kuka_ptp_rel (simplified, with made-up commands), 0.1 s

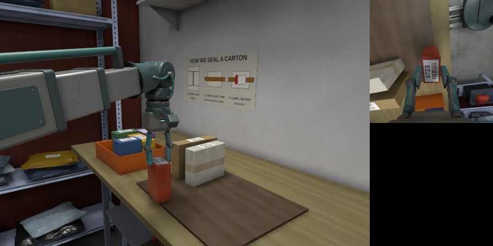R joints -20 98 79 81 0 -98 -62, 626 212 977, 0 -1 -100, -99 14 0, 42. Torso joints 629. Base. Camera 283 -345 1203, 60 77 -19, 79 -61 1

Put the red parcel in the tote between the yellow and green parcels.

PTP_REL {A1 -0.57, A2 1.51, A3 3.4, A4 3.4, A5 -0.01, A6 -1.53, A7 0.56}
GRIP(38.3)
